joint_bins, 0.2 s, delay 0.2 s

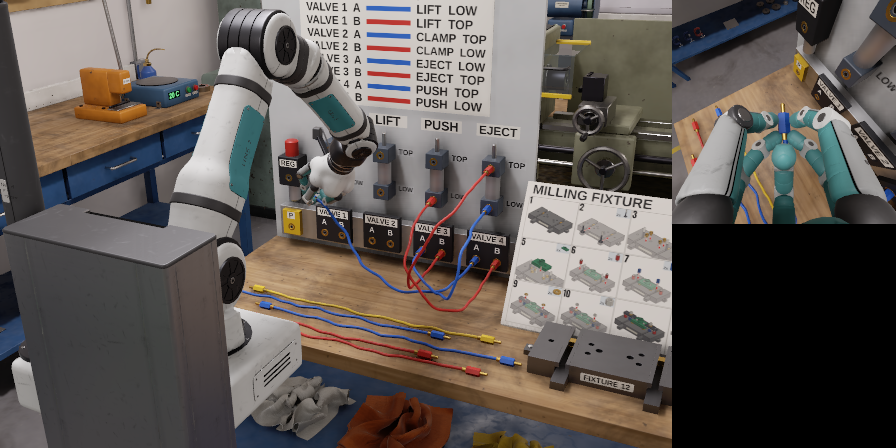R joints -1 28 102 62 43 41, 681 160 204, 34 61 -72, 20 -79 -58, 22, tips 0 -24 146, 23 -7 147, 7 8 145, 12 -17 93, -9 -3 144. Torso joints 716. Base. Camera -719 -664 799, 81 45 -38, 47 -88 -3

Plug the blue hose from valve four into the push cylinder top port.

133 119 129 110 121 163 11 128 128 128 128 128 128 128 128 128 128 128 128 128 128 128 128 128 128 128
